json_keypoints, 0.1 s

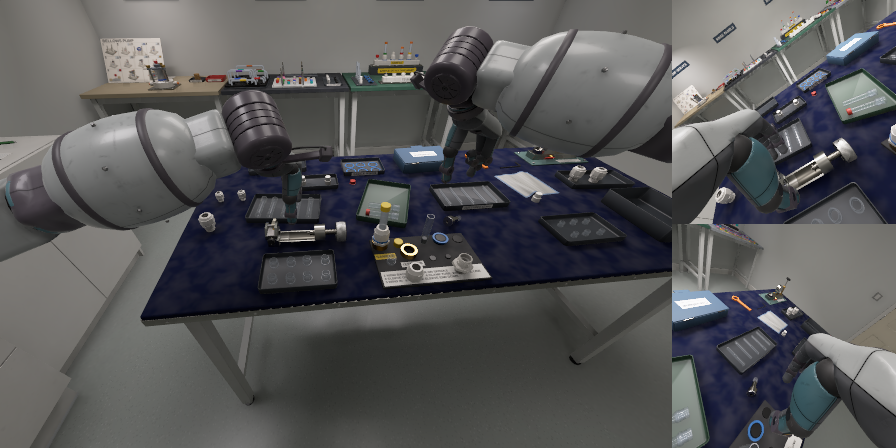R 792 -308 203, 0 1 -100, 35 -94 -1, 33, tips 21 19 153, 22 91 154, 8 55 93. L 752 88 142, 1 0 -100, -100 -5 -1, 60, tips 21 -18 154, 30 -98 154, 5 -98 155. Base. Head -1 40. Camera 256 -2 505, 76 -2 -65, -2 -100 0
{"right": {"points": [792.3, -309.1, 322.7, 783.0, -282.8, 203.0, 801.5, -332.9, 202.5], "thumb": [21.3, 19.1, 152.9], "index": [21.8, 91.3, 154.4], "middle": [8.4, 54.5, 93.2]}, "left": {"points": [750.8, 87.3, 262.1, 712.6, 85.9, 141.5, 792.3, 89.6, 142.6], "thumb": [21.2, -17.8, 153.6], "index": [30.0, -97.9, 154.3], "middle": [5.5, -98.1, 154.7]}, "base": [0.0, 0.0, 0.000], "head": [-0.023, 0.703]}

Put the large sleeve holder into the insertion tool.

{"right": {"points": [800.2, -313.0, 324.1, 798.4, -289.9, 204.2, 802.2, -335.9, 204.1], "thumb": [21.9, 26.6, 152.4], "index": [22.9, 81.9, 153.4], "middle": [8.4, 54.5, 90.7]}, "left": {"points": [750.7, 87.2, 262.8, 712.6, 85.7, 142.3, 792.4, 89.3, 143.5], "thumb": [21.5, -17.1, 152.9], "index": [30.0, -98.1, 154.3], "middle": [5.5, -98.7, 154.0]}, "base": [0.0, -0.1, 0.000], "head": [-0.026, 0.704]}
